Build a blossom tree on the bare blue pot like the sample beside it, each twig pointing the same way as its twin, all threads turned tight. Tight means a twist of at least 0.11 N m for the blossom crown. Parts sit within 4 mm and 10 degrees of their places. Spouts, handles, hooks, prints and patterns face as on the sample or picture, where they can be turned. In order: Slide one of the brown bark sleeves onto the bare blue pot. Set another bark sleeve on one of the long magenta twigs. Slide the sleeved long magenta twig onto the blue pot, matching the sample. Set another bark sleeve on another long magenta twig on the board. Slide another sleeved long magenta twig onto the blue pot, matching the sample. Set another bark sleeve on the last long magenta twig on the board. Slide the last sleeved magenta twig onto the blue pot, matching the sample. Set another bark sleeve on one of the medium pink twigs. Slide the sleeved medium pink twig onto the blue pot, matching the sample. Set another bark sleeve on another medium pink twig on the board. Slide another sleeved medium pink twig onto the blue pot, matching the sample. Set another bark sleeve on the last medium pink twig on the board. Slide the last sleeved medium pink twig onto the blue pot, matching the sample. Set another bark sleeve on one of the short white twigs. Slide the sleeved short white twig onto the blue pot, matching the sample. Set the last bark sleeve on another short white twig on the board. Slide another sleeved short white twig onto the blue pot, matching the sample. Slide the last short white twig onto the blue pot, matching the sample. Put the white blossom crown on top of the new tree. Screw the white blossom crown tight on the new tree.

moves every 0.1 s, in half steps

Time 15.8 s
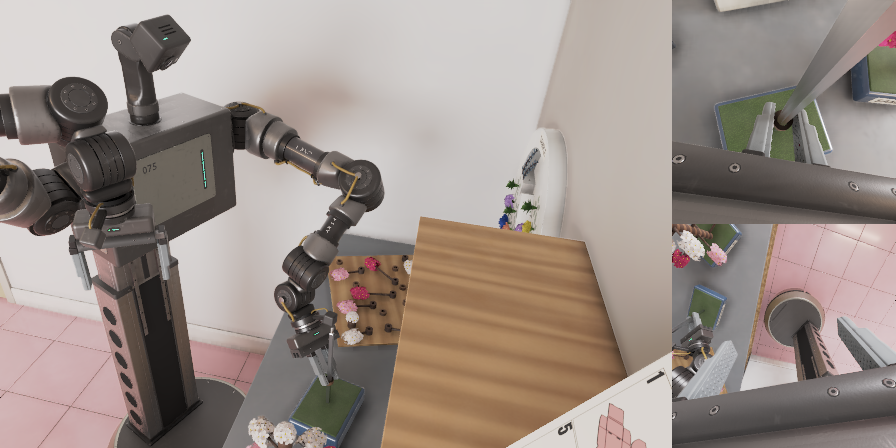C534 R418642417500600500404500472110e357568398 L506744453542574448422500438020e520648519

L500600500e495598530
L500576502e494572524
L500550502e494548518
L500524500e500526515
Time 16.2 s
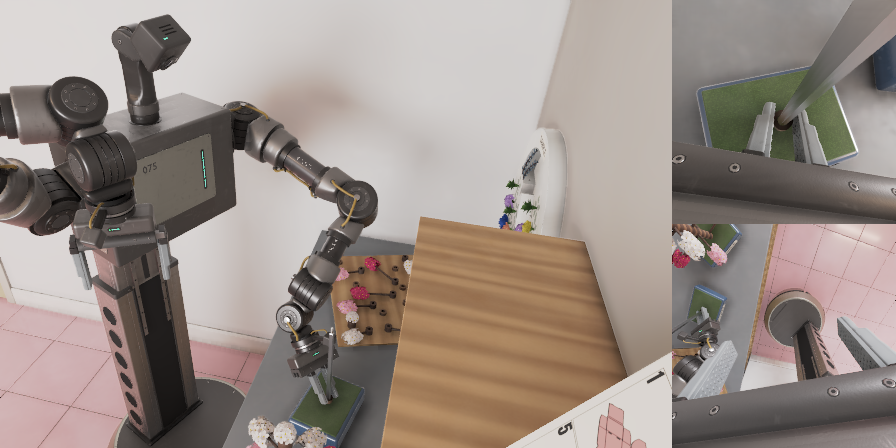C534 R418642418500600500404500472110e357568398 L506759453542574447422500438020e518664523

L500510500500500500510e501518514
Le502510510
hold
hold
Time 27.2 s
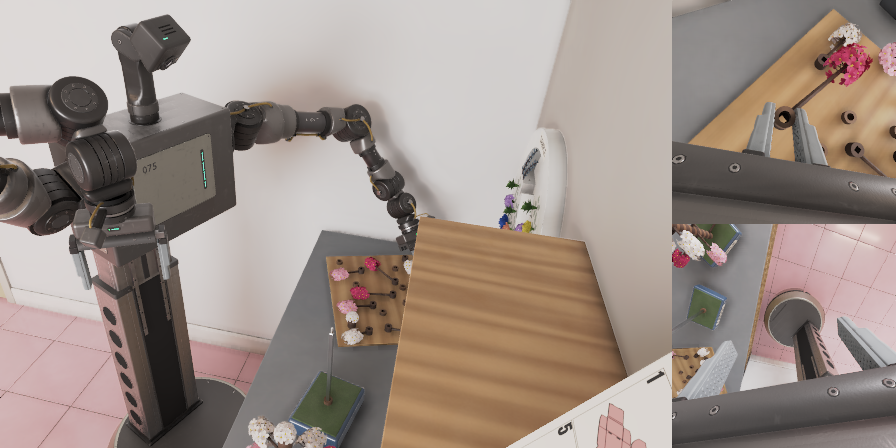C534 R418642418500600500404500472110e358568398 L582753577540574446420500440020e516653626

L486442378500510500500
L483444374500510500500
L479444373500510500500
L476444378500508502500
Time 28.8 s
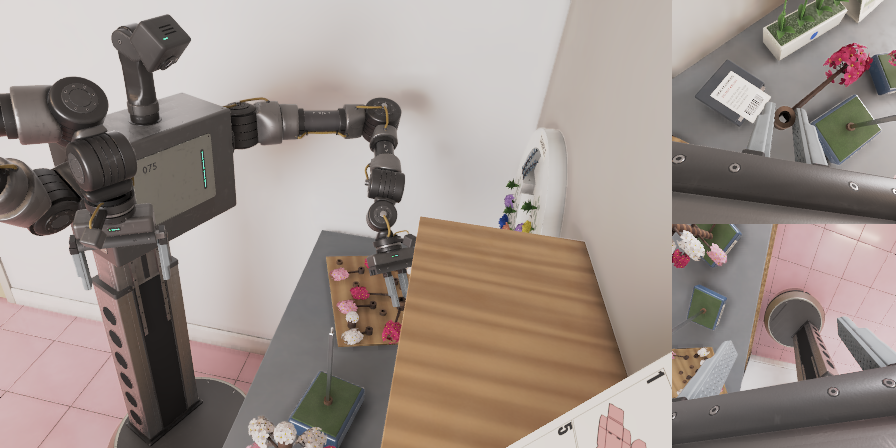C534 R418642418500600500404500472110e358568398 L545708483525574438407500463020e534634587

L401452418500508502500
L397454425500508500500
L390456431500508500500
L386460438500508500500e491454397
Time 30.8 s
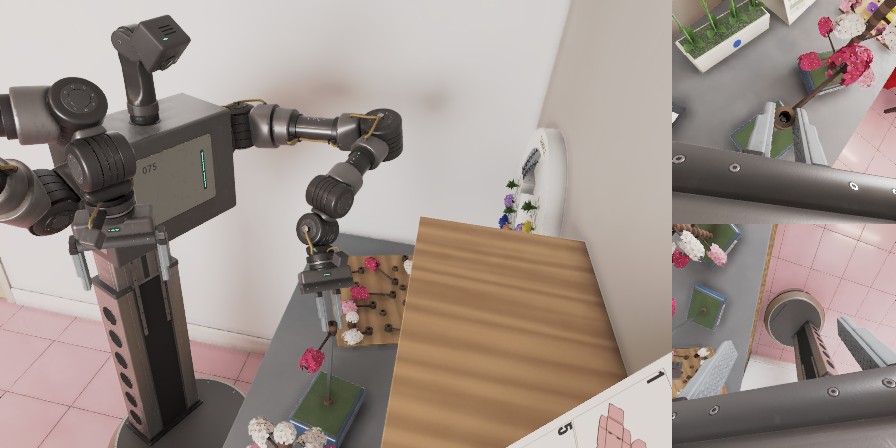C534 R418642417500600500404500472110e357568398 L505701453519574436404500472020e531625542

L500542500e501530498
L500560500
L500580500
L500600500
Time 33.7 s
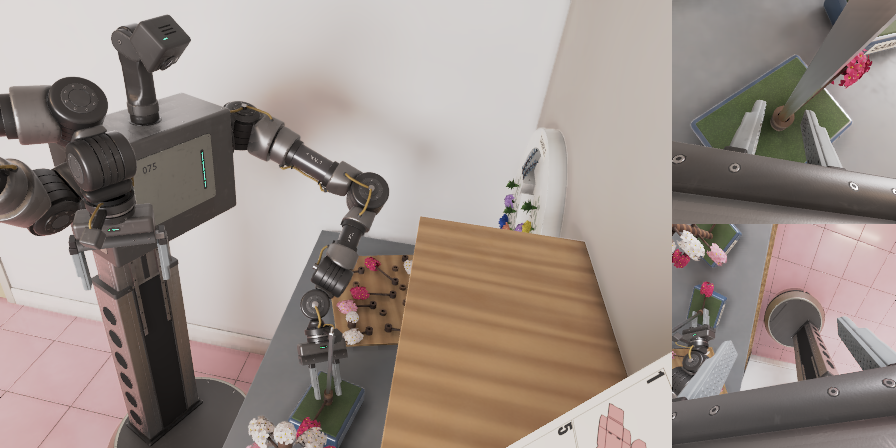C534 R418642417500600500404500472110e357568398 L505755454518575436404500473040e526668543

L495470555500494498500
L503466580498488500500
L524474603498474500500
L546488618500460500500e515498595
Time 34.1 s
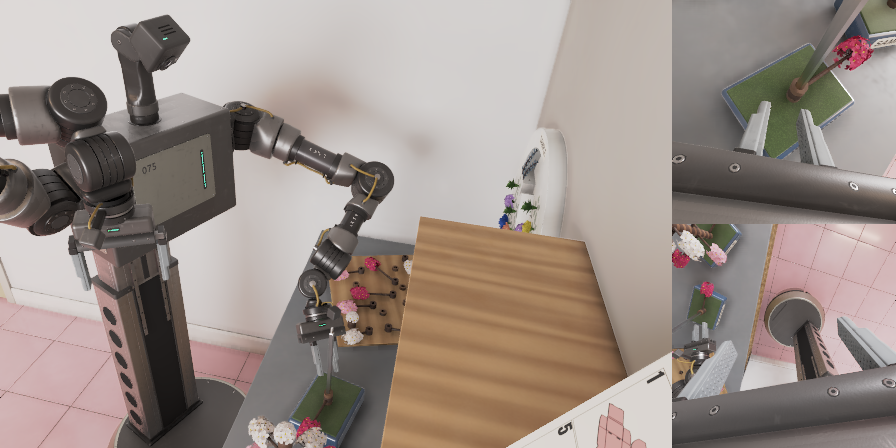C534 R418642417500600500404500472110e357568398 L506749468525574437407500464030e530666556

L558498626500454500500e508502597
L563500629500452500500e504498600
L562504631500452500500e499498601
L559504630500450500500
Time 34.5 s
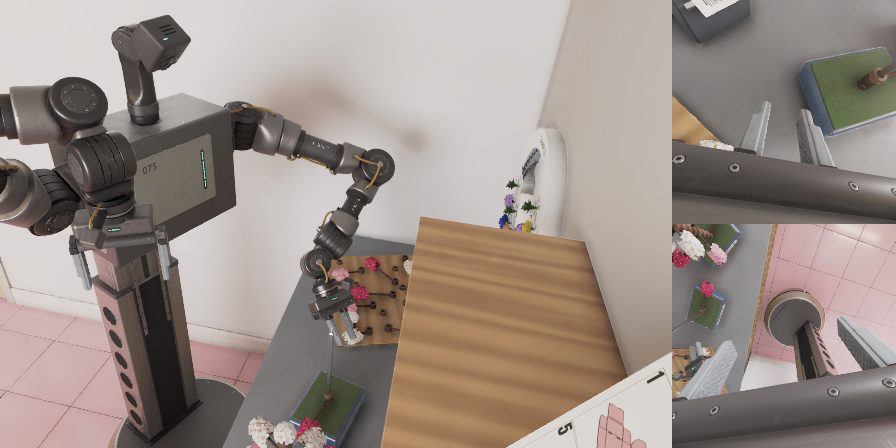C534 R418642417500600500404500472110e357568398 L518748495543574449424500435030e531665577

L558506632500450500500
L557508630500452500500
L557508630500452500500
L559508630500452500500e481486579
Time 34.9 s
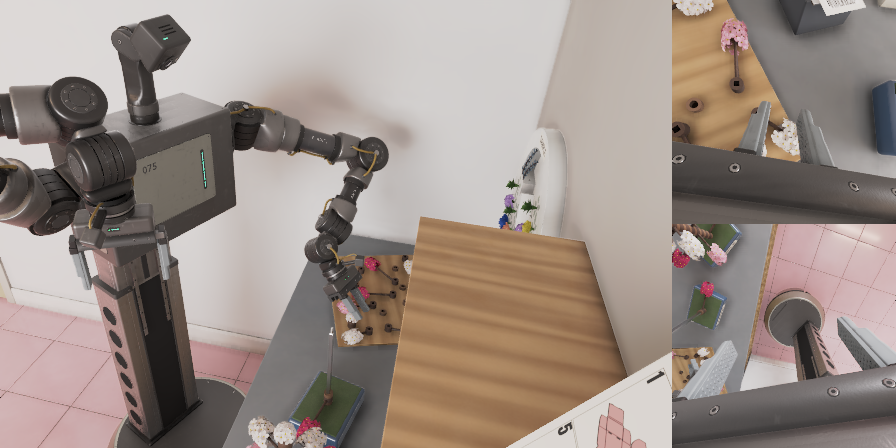C534 R418642418500600500404500472110e357568398 L530750522558574467451499413030e527664597

L557510630500452500500e478482578
L558512632502452500500e474484577
L554514633502452500500
L554516635500450500500
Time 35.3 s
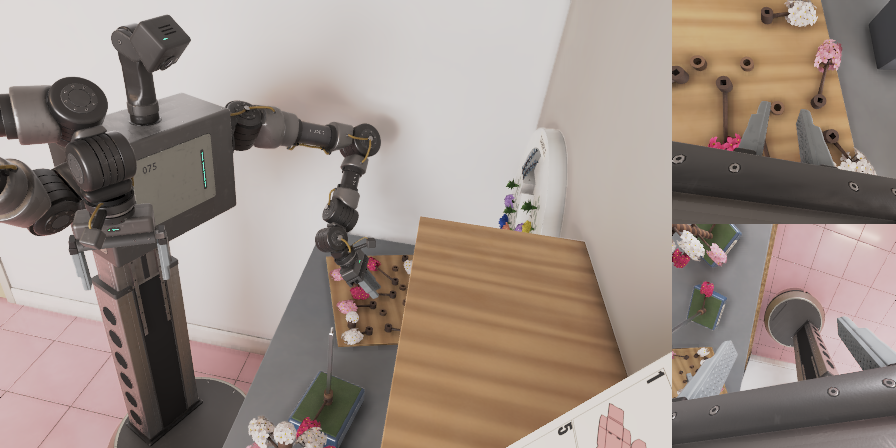C534 R418642418500600500404500472110e357568398 L541752549566574488483500401030e522661612

L551518631500452500500
L552518633502452500500
L552518633502452500500
L551520631500452500500
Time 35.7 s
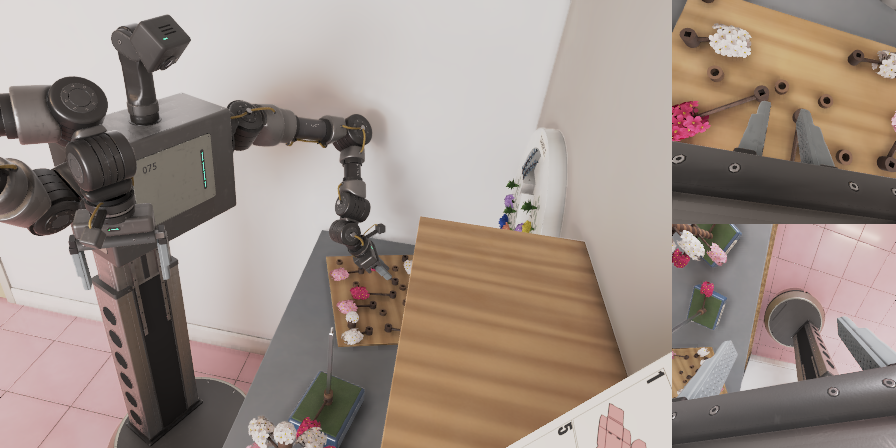C534 R418642418500600500404500472110e357568398 L552756576566574511517500401030e516659623

L547520622500454500500
L539518608500460500500e497494505
L528514578500470500500e500498500
L518508549500480500500
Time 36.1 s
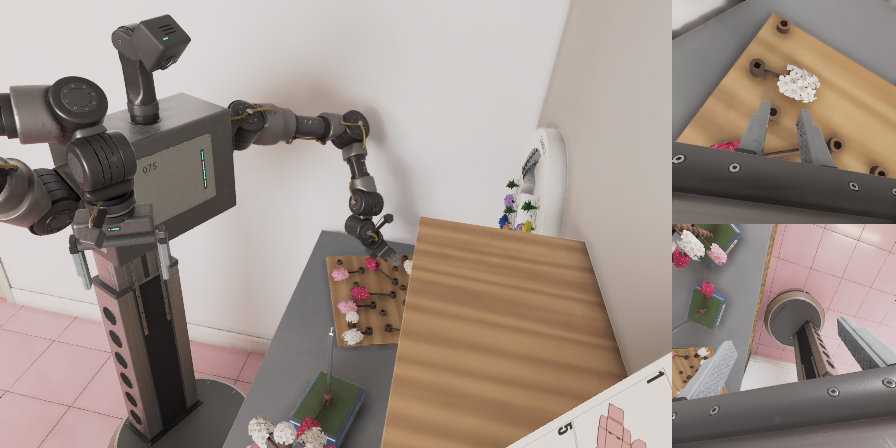C534 R418642418500600500404500472110e357568398 L560759598560574529543499410030e515658625

L508504523
hold
hold
hold
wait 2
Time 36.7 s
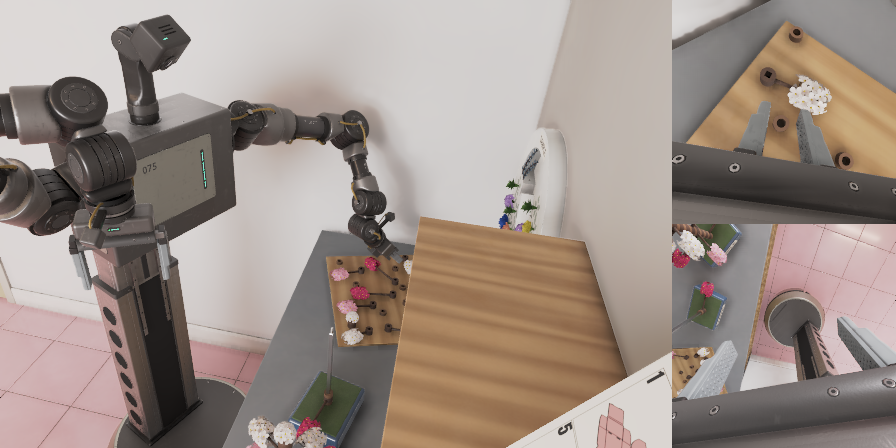C534 R418642418500600500404500472110e357568398 L561760601559574531547500412030e514658626

L501508498
L503518497
L503534497
L503542497
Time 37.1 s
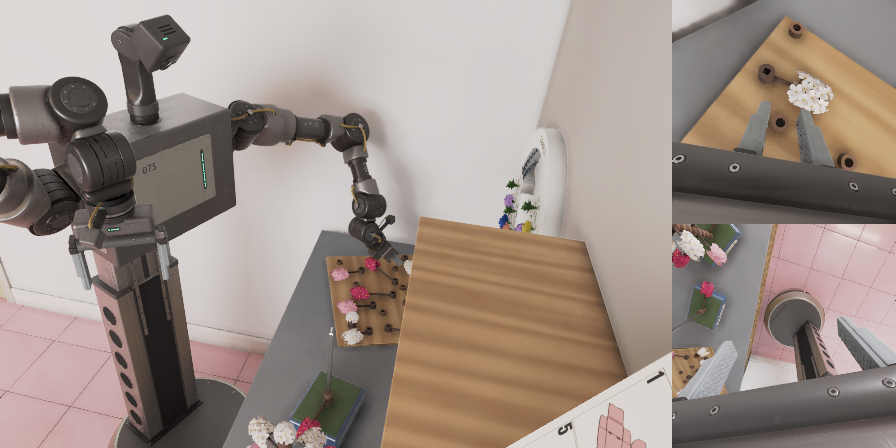C534 R418642418500600500404500472110e357568398 L562764601559574531547499412030e515660624

L500538498
L498526500
L500512500
L500504500
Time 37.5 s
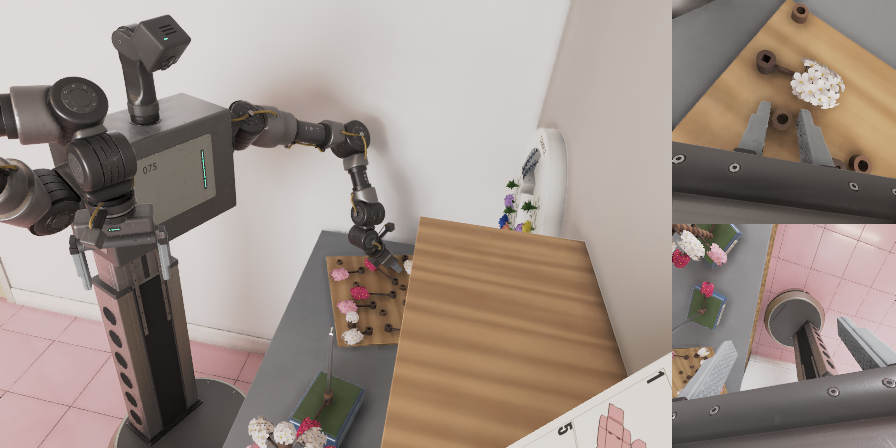C534 R418642418500600500404500472110e357568398 L562770600559574531547499412030e515664621

hold
L498500500502500500488
hold
L500500500500500500500
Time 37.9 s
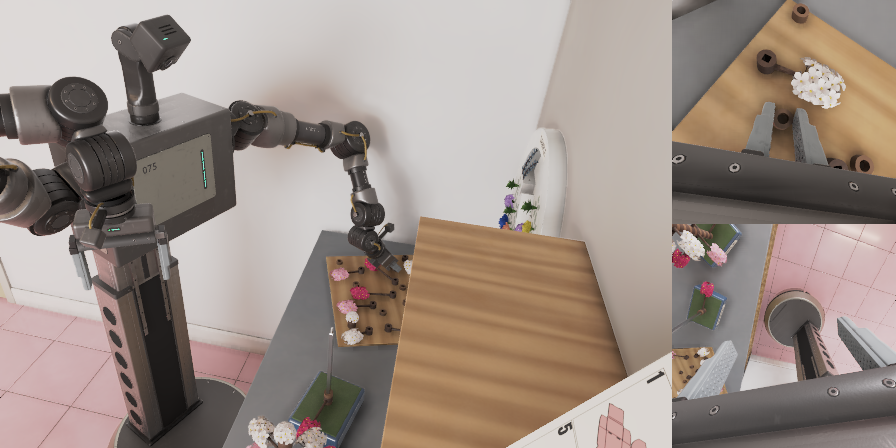C534 R418642418500600500404500472110e357568398 L562770600559574532547500412020e515664621

hold
hold
hold
L500484500
L500468498500502500500
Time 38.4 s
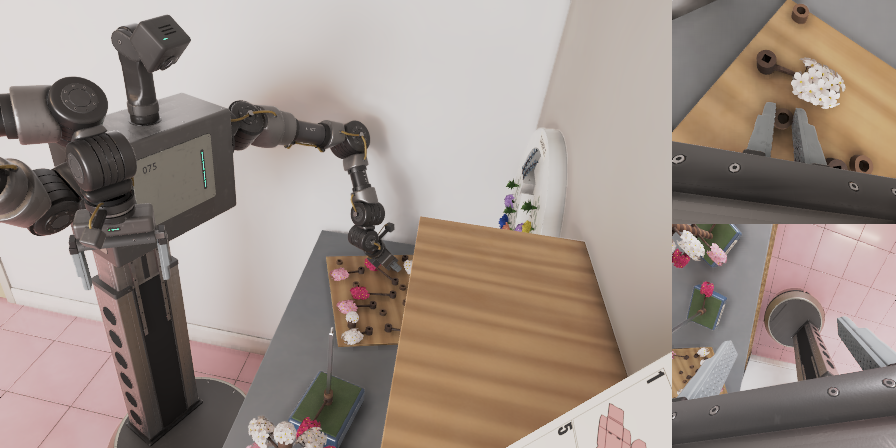C534 R418642418500600500404500472110e357568398 L562769600559574531547500412019e515664622

L496454491500508500500
L491450480500516500500
L482464459500530500500
L473484441500542500500
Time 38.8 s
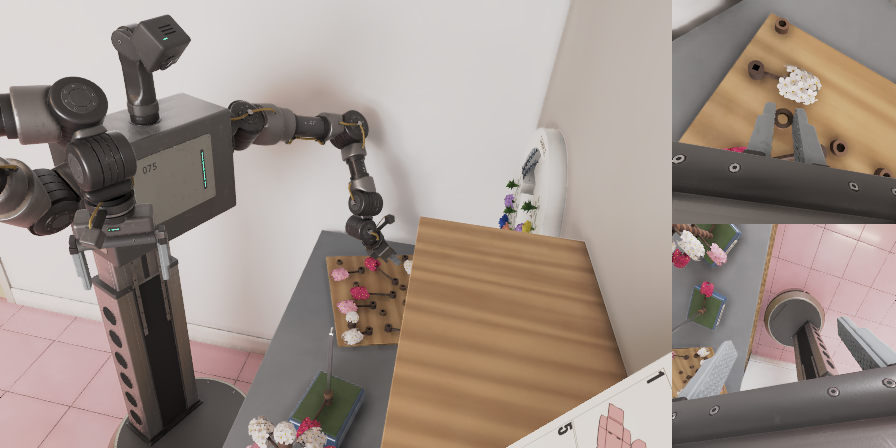C534 R418642418500600500404500472110e358568398 L560760596562574524536500407019e514658627

L469496434500548500500
L471500435500548500500
L477500450500538498500
L486500468500524498500e501500498
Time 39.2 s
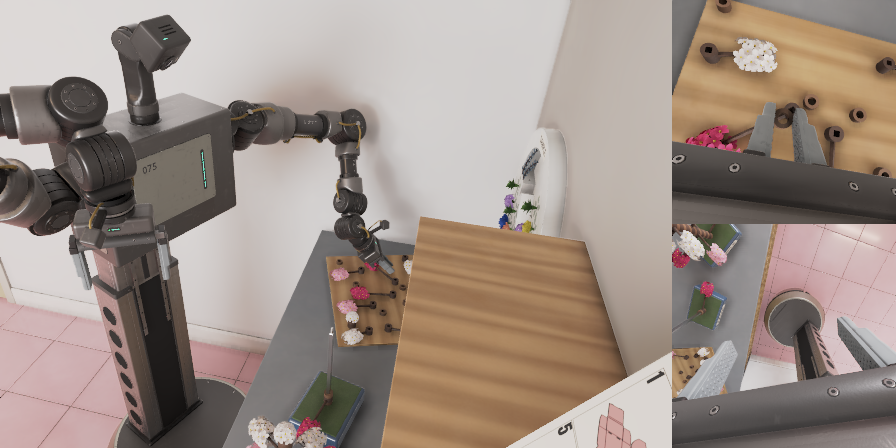C534 R418642418500600500404500472110e358568398 L554760584567574504506500400019e512657629

L492500485500512500500
hold
hold
L500500500
hold
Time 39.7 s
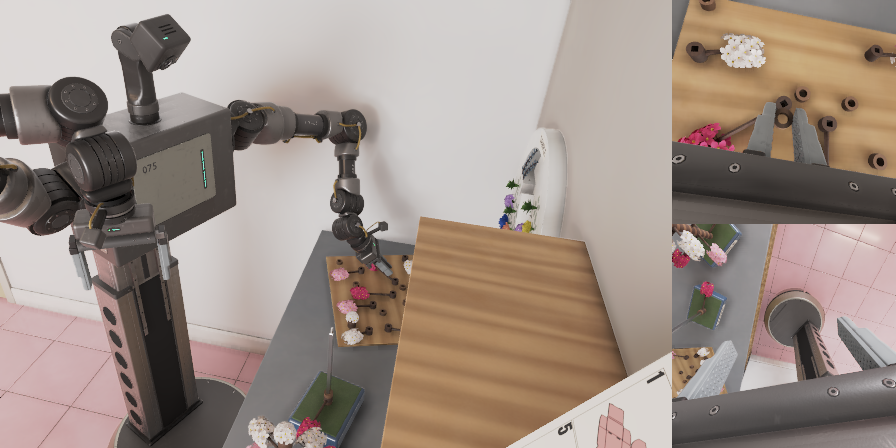C534 R418642418500600500404500472110e358568398 L553760582567574501501500400019e513657628

L504502499
L512504499
L522512499
L533522498
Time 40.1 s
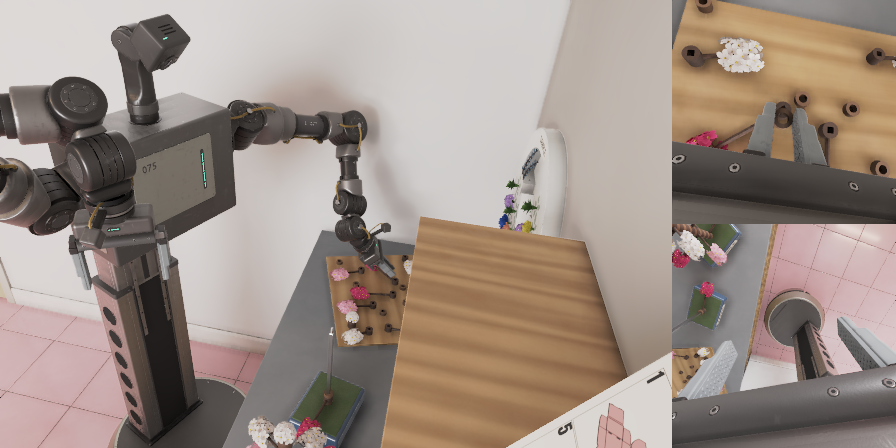C534 R418642418500600500404500472110e358568398 L556761582567574501501500400019e513658627

L530526497
L518522500
L504514499
L500508500
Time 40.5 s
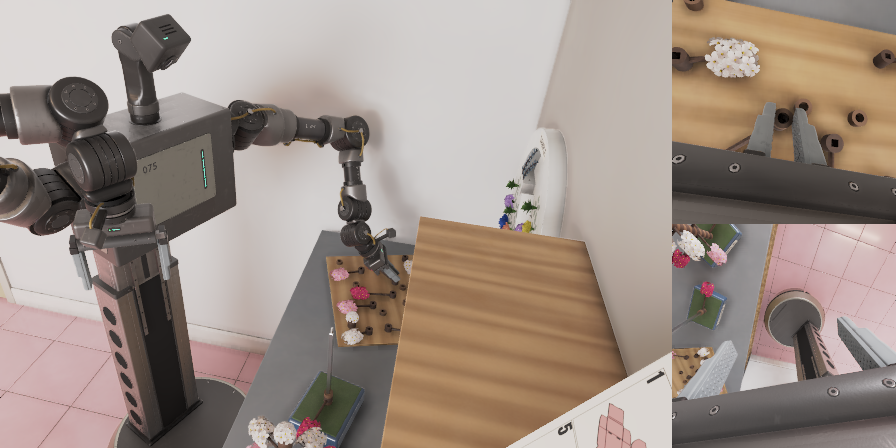C534 R418642418500600500404500472110e358568398 L560765581567574501501500400019e515660624

L498502500500500500507
hold
hold
hold
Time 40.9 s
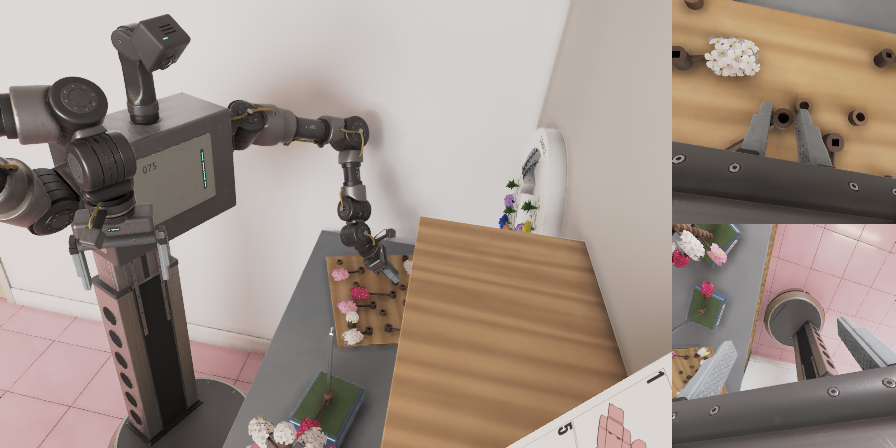C534 R418642418500600500404500472110e358568398 L560766581567574501501500400026e515661624

L500500500500494500500
L500502502500484498500
L500504502500470500500
L500506502500456500500
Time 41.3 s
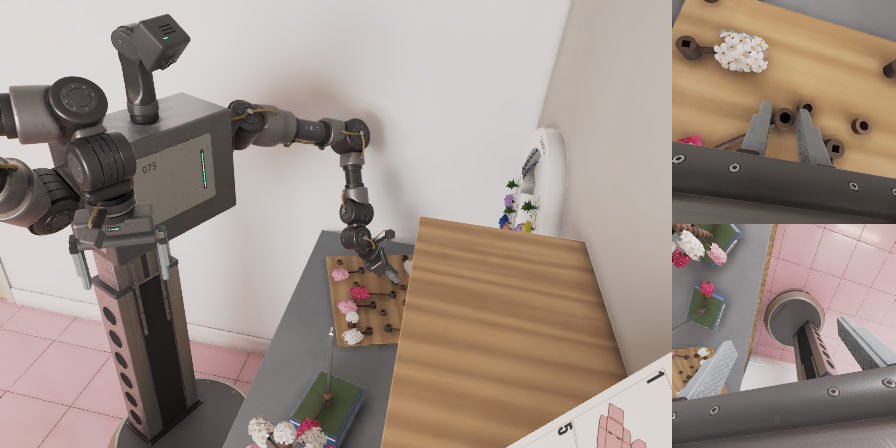C534 R418642418500600500404500472110e358568398 L560766582566574510515500401026e515662622

L502504500500454500500
L500504502500462500500
L500504502500476500500
L499504502500488500500
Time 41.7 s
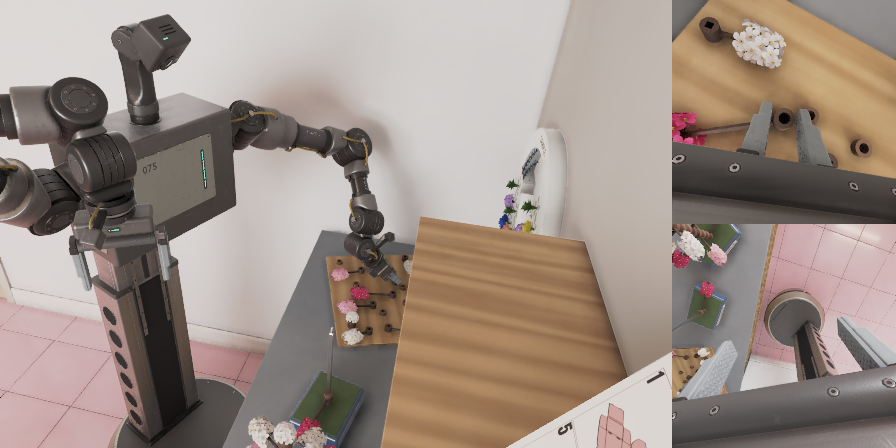C534 R418642417500600500404500472110e358568398 L560767582562574525538499407026e517668616

L500502500500494500492
hold
L500500500
hold
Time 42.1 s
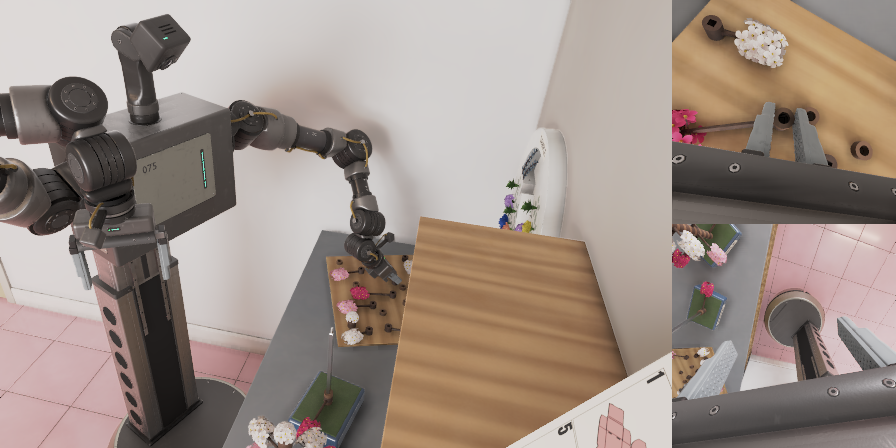C534 R418642418500600500404500472110e358568398 L560767582562574526539500408021e517669615

hold
hold
L500486500500500500497
L500468498500502500497
L497446488500508500497e505470513
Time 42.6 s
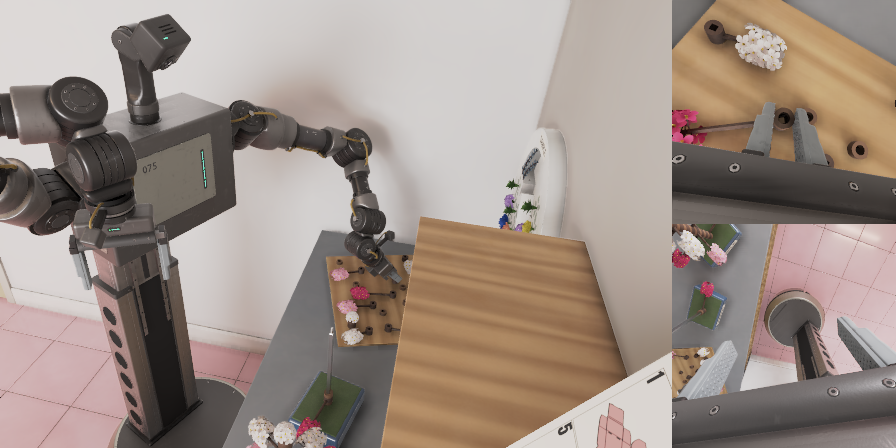C534 R418642418500600500404500472110e358568398 L560764582562574526539500408021e517668616

L491430473500516500500
L485430448500532500500
L477442425500544500500
L471450410502554500500
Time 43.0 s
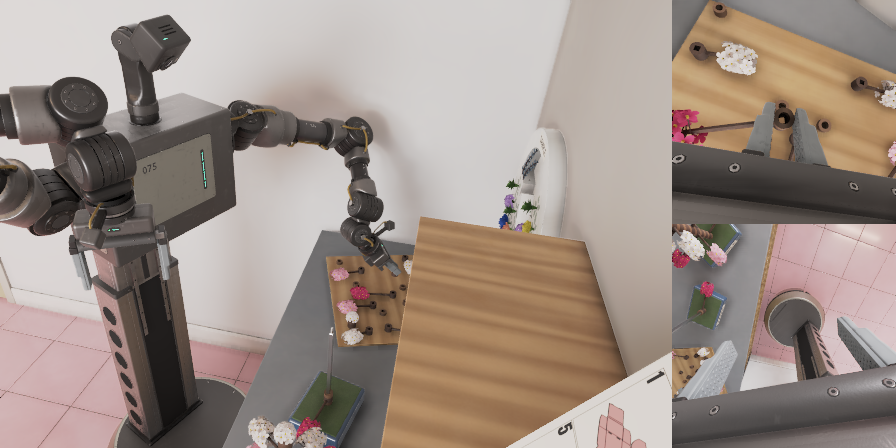C534 R418642418500600500404500472110e358568398 L557751572566574513519500402021e517661620

L468452403500558500500
L468452403500558500500
L467452401500558500500
L465452402500560500500
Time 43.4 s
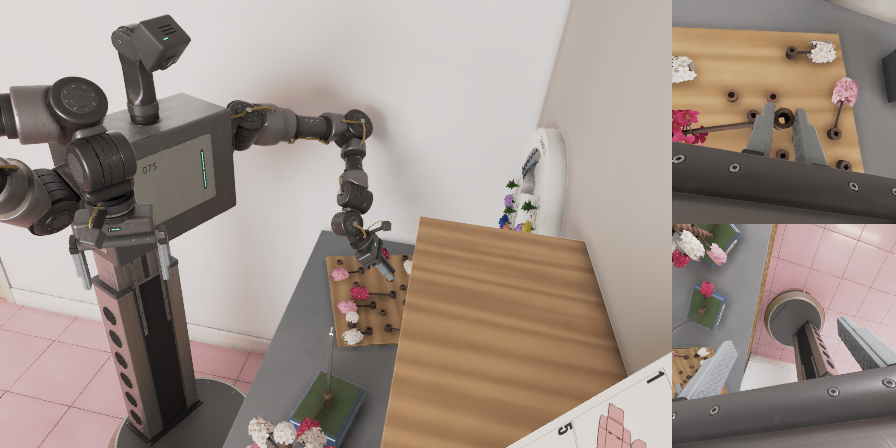C534 R418642418500600500404500472110e358568398 L550742553565574487479501402021e517656623

L463452402498560500500
L463452402498558500500
L463452402498558500500e515484484
L462454404500558500500e518486475
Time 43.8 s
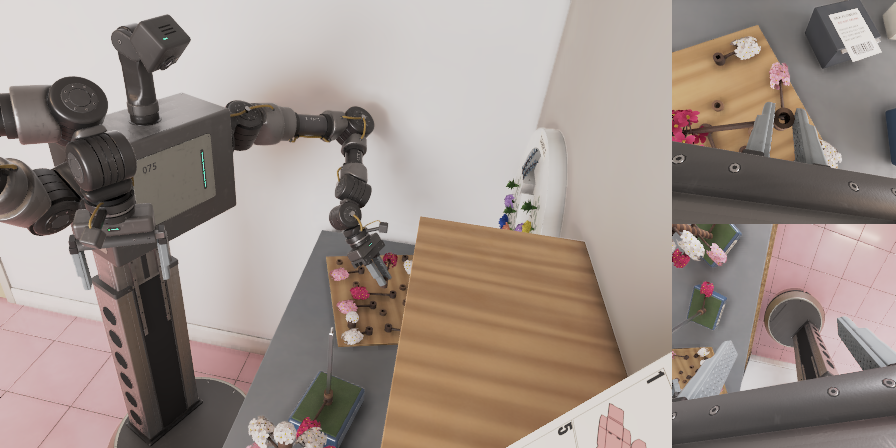C534 R418642418500600500404500472110e358568398 L543732533554574461441500419021e519654621

L462454406500558500500e521484470
L460452407500558500500
L461452409498558500500
L459454411498558500500
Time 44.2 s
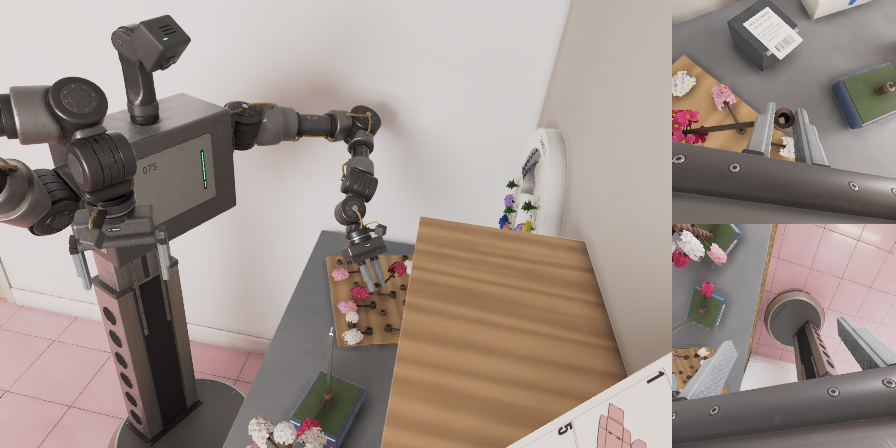C534 R418642418500600500404500472110e357568399 L535722514534574442414501450021e523651614

L459454411500556500500
L457454412500556500500
L459452411500558500500e530478431
L458452414500558502500e530472422
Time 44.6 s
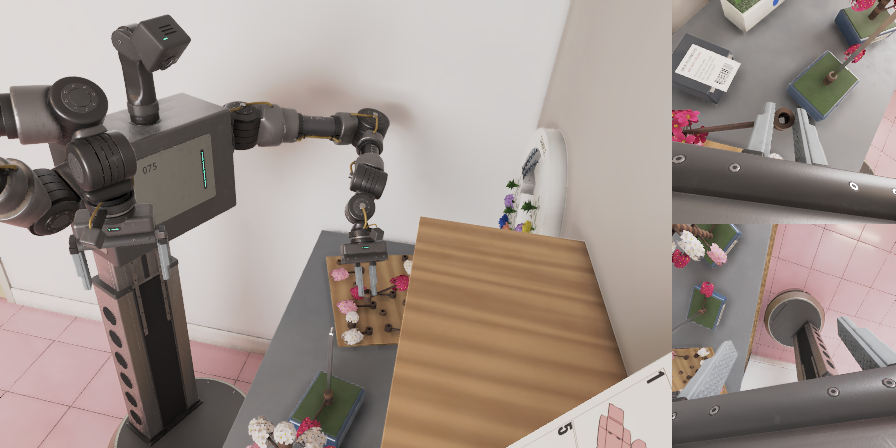C534 R418642418500600500404500472110e358568398 L526713495509574433401501488021e529648602

L458452414500558502500e529472417
L456454416500556500500e524474407
L456452416500558500500
L459454418500558500500
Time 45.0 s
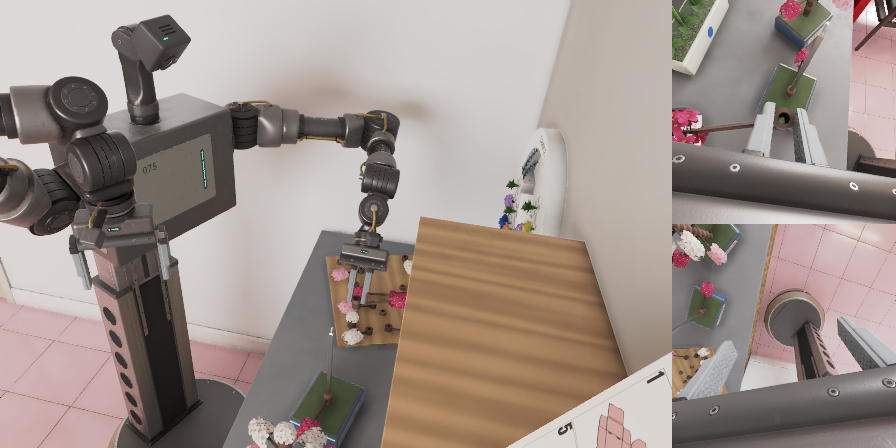C534 R418642418500600500404500472110e358568399 L518703478481574436404500529021e535642584

L459454419500556500500
L461456425500552500500
L465460435500546500500
L476472454500534500500
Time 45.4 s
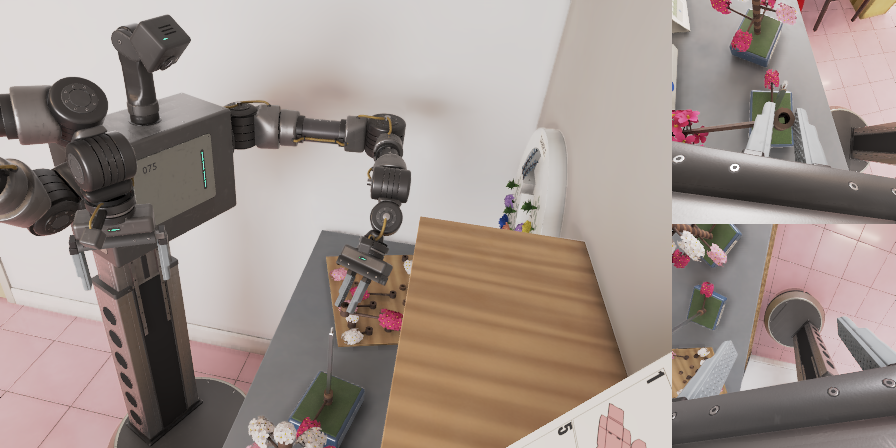C534 R418642417500600500404500472110e358568399 L510694462458574448422500562021e535635561

L485482473500520500500
L493492489500508500500
hold
hold
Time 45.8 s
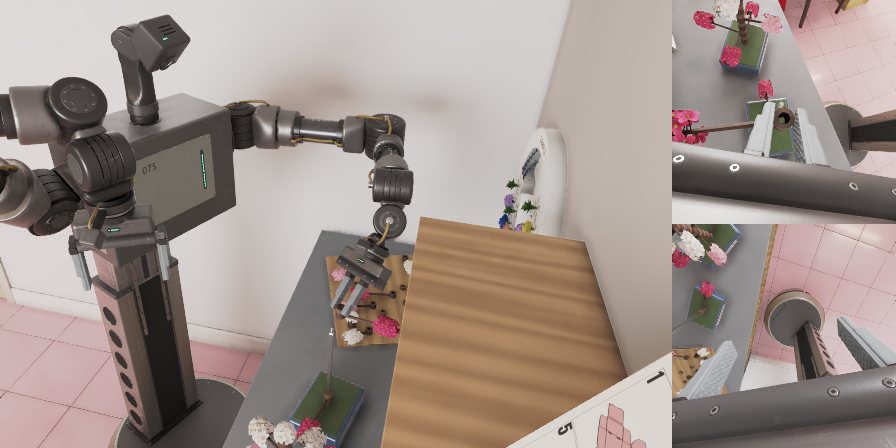C534 R418642418500600500404500472110e358568398 L508692458454574452428500569021e535633555

hold
L500500500500500500500
L498500499
L488502486
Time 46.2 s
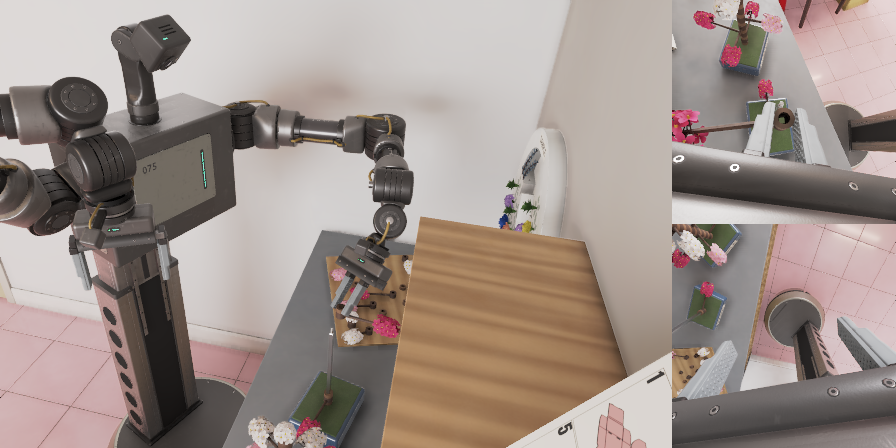C534 R418642417500600500404500472110e358568398 L508692458454574452428500569021e535633555

L477506475
L477512473
L483518480
L491524490
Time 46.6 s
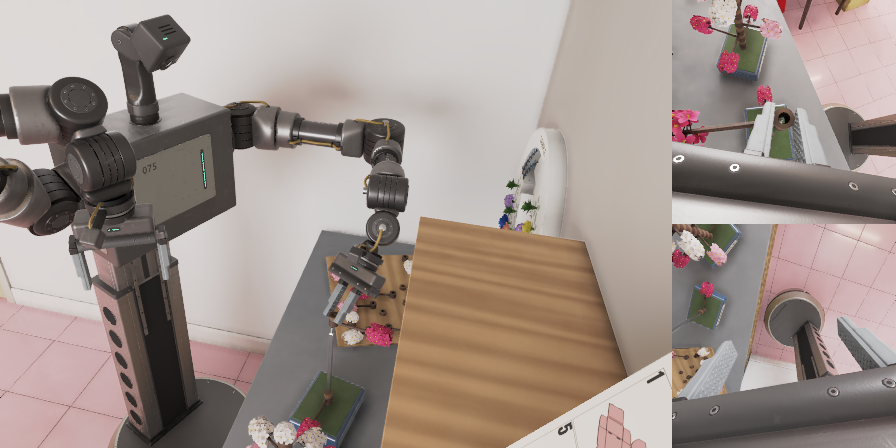C534 R418642417500600500404500472110e358568398 L504694454454574452428500569021e534634550

L498528499
L500528502
L500528502
L498530500
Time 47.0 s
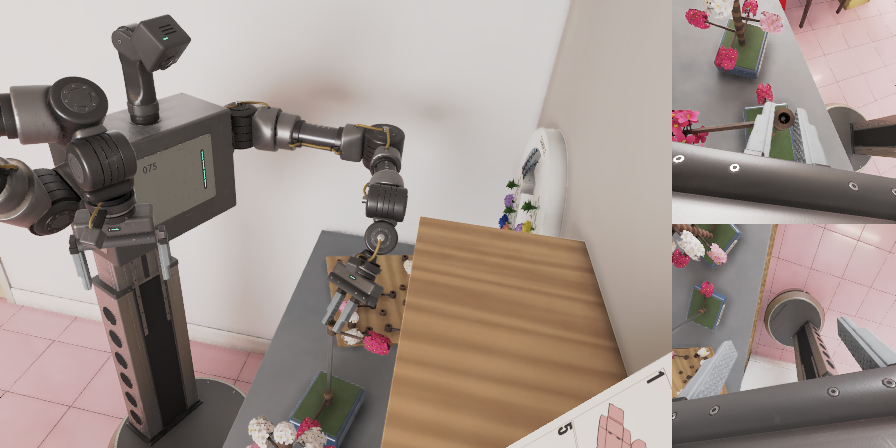C534 R418642418500600500404500472110e357568398 L504700454454574452428500569021e533638549

L498532499
L500538500
L500546500
L500570502
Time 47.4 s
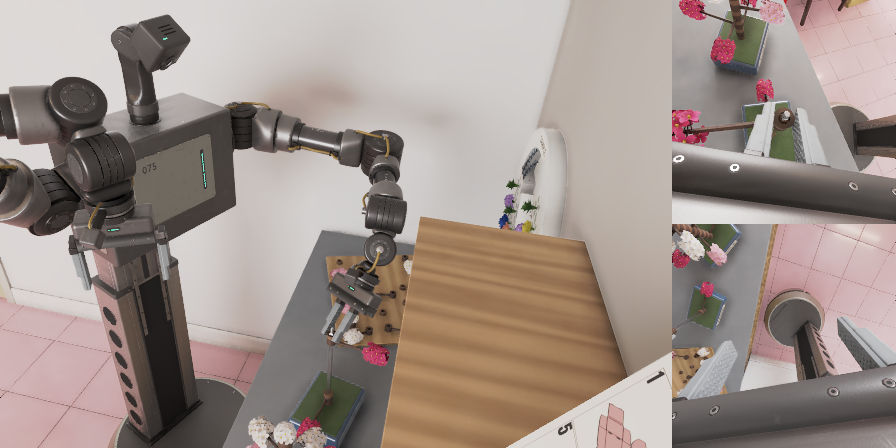C534 R418642418500600500404500472110e357568398 L503708453454574452428500569021e533643549

L500592500
L500608500
L500608500
L500608500
